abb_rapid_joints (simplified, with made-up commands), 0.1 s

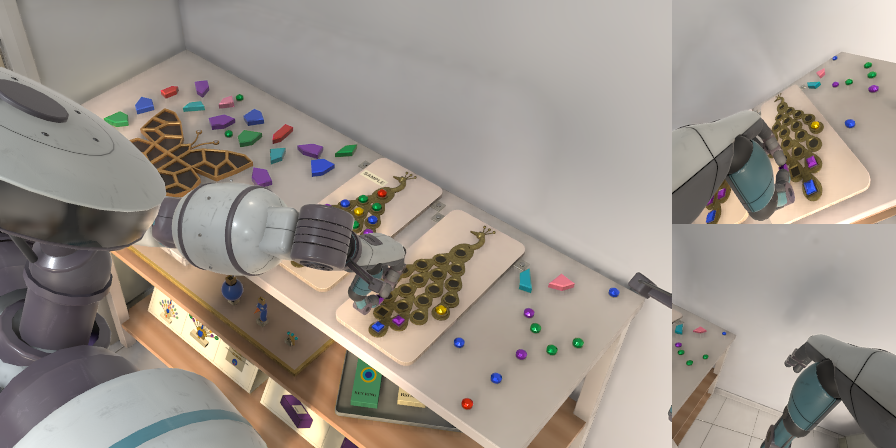R joints -22 112 44 113 73 -52 51, 719 -381 264, 0 0 -100, 100 0 0, 119, tips 21 -14 152, 30 130 154, 6 130 155. L joints 62 40 -53 125 18 -98 71, 624 119 39, 0 0 -100, -98 -21 1, 2, tips 24 -41 134, 27 -70 136, 9 -56 79. Torso joints 448. Base. Camera 2 -543 1083, 45 56 -69, 77 -64 -1
T_ROB_R: MoveAbsJ [-22.3,112.5,44.4,113.1,72.6,-51.6,51.0], v10, fine, tool0;
T_ROB_R: g_MoveTo 119.0;
T_ROB_R: Set_thumb [21.3,-13.5,151.9];
T_ROB_R: Set_index [30.0,129.6,153.6];
T_ROB_R: Set_middle [5.7,130.2,154.5];
T_ROB_L: MoveAbsJ [61.7,39.8,-53.5,125.5,18.2,-97.5,70.7], v10, fine, tool0;
T_ROB_L: g_MoveTo 2.0;
T_ROB_L: Set_thumb [24.2,-40.7,133.6];
T_ROB_L: Set_index [27.1,-69.9,135.8];
T_ROB_L: Set_middle [8.8,-56.3,78.5];
Set_torso [448.2];
Set_base [0.0,0.0,0.0];

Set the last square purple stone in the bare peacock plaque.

T_ROB_L: MoveAbsJ [61.6,39.7,-53.5,125.4,18.2,-97.5,70.7], v10, fine, tool0;
T_ROB_L: g_MoveTo 0.0;
T_ROB_L: Set_thumb [25.2,-48.6,130.0];
T_ROB_L: Set_index [28.6,-62.9,132.3];
T_ROB_L: Set_middle [8.8,-56.4,78.6];
